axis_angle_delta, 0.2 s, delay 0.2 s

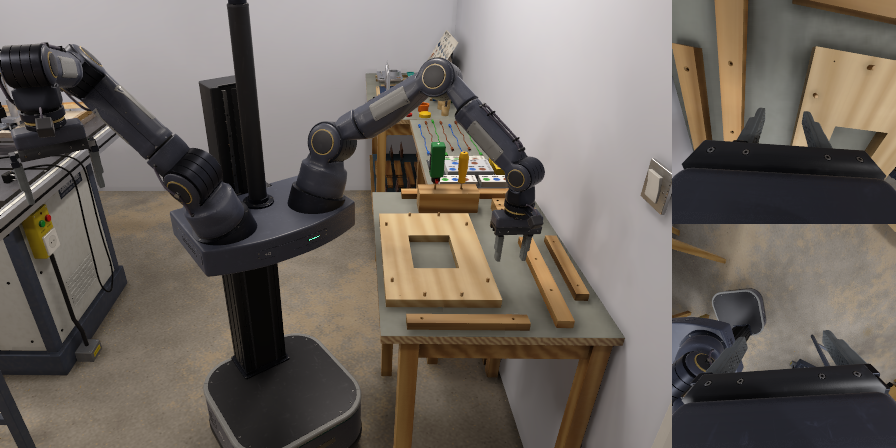R 206 -484 401, 0 0 -100, 0 -100 0, 110. L 536 419 89, 0 0 -100, -53 -85 0, 53. Base. Camera 1216 -540 810, -73 47 -49, 55 83 -2

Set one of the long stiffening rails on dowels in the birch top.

right position: 0.0 0.0 0.0
left position: 3.4 8.0 -1.4; rotation: 0.09 -0.05 -0.99 5.4
